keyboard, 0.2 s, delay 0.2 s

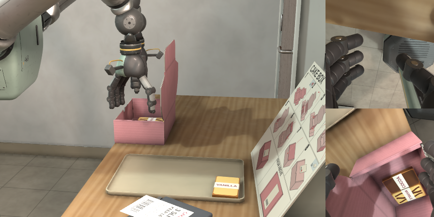R -89 379 1237, 2 100 -1, -82 2 57, 107, tips 0 -64 145, 23 62 147, 0 62 147, -23 62 147. L -99 426 1618, 0 100 1, -7 1 -100, 42, tips 0 31 145, 23 -29 147, 0 -29 146, -23 -28 146. Base. Camera 508, 0 30 95, 100 2 0

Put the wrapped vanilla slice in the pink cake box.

R> d18 r2 s41 e7 L> x1
